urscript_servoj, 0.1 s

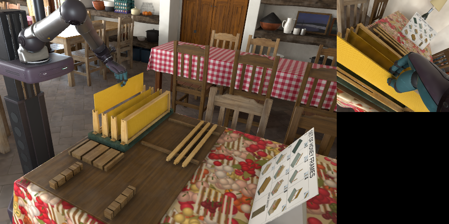R joints 2 64 65 128 58 -76 -50, 374 278 999, 8 4 -100, 99 9 8, 0, tips 15 39 124, 24 53 125, 6 52 125, -10 43 56, -22 42 51. Torso joints 825. Base. Camera 1234 -802 1526, -41 79 -45, 88 48 5
servoj([0.0409, 1.1096, 1.1351, 2.2271, 1.0139, -1.3261, -0.8771])
rq_move(255)
set_thumb([0.015, 0.039, 0.124])
set_index([0.024, 0.053, 0.125])
set_middle([0.006, 0.052, 0.125])
set_ring([-0.010, 0.043, 0.056])
set_little([-0.022, 0.042, 0.051])
set_torso([0.825])
set_base([0.000, 0.000, 0.0000])

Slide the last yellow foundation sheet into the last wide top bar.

servoj([-0.0030, 1.1941, 1.0417, 2.2042, 0.9080, -1.3343, -0.8170])
set_thumb([0.016, 0.050, 0.120])
set_index([0.023, 0.049, 0.123])
set_middle([0.006, 0.045, 0.121])
